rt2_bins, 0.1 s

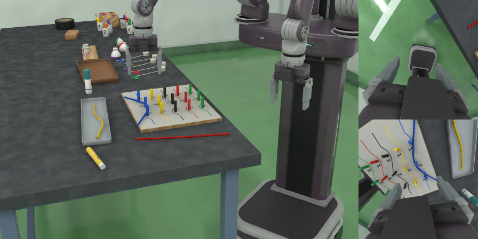R 464 -390 941, 3 0 -100, 63 -77 2, 94. L 380 122 907, 0 0 -100, 0 -100 0, 94. Camera 1675 654 1470, -73 -54 -41, -59 81 -2

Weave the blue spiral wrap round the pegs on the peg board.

0 122 123 134 126 130 131 0 128 128 128 128 128 128 0
